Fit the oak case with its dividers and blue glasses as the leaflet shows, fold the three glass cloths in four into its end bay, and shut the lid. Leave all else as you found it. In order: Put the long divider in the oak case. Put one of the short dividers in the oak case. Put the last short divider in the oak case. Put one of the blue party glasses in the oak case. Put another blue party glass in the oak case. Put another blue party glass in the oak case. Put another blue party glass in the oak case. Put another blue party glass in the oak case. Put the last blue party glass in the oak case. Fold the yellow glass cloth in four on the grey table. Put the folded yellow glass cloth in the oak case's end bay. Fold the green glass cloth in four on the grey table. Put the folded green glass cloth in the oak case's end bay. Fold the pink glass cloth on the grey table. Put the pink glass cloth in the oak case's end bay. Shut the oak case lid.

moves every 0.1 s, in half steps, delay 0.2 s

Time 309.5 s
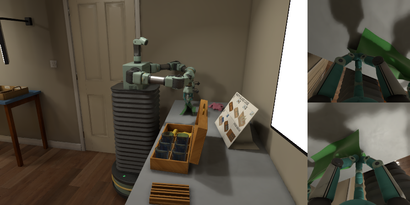C517 R572638694500600500405500470000t500492646i503507647m494505645e540580632 L585638753500600500574500432000t500504646i504495647m490493645e553573816

R513450465 L511450466
R512456470 L510456470
R508466477 L507466475
R505476482 L503476482
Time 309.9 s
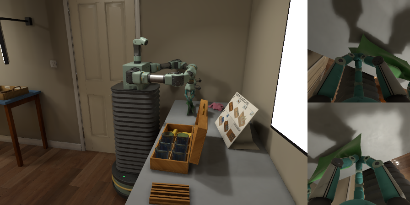C517 R575629688500600500405500470000t500492646i503507647m494504645e538573628 L588629747500600500574500432000t500504646i504495647m490493645e556567810

L501486489
hold
hold
L498496499
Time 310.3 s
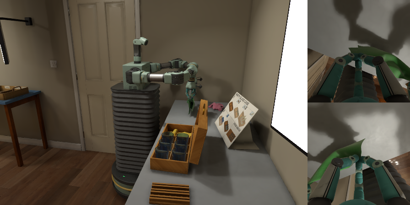C517 R576627686500600500405500470000t500492646i503507647m494504645e538571627 L589627745500600500574500432000t500504646i504495647m490493645e557566808

hold
L498496499
hold
hold
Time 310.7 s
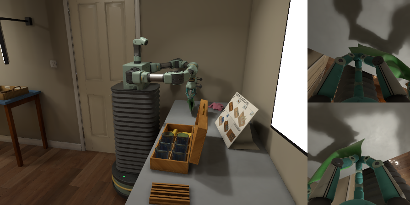C517 R576627686500600500405500470000t500492646i503507647m494504645e538571627 L589627745500600500574500432000t500504646i504495647m490493645e557566808

hold
hold
hold
hold
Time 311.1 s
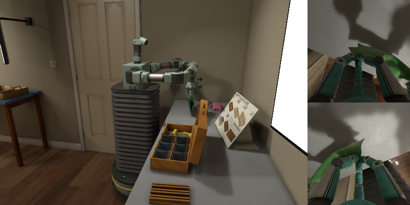C517 R576627686500600500405500470000t500492646i503507647m494504645e538571627 L589627744500600500574500432000t500504646i504495647m490493645e557566808

hold
hold
hold
hold
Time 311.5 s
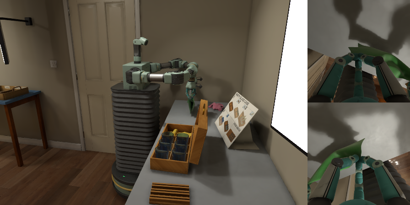C517 R576627686500600500405500470000t500492646i503507647m494504645e538571627 L589627745500600500574500432000t500504646i504495647m490493645e557566808

R498496499
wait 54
R488498493 L490496493
R479496485 L479496485
R458494468 L458494470
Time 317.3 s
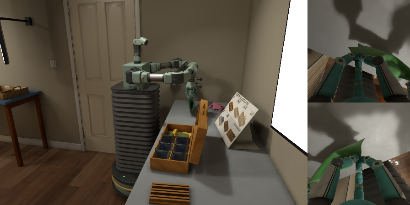C517 R576627686500600500405500470000t500492646i503507647m494504645e538571627 L589627745500600500574500432000t500504646i504495647m490493645e557566808

R441492454502500499500 L439492455
R422492439 L421490439
R409492428 L410490430
R401492422 L402492424
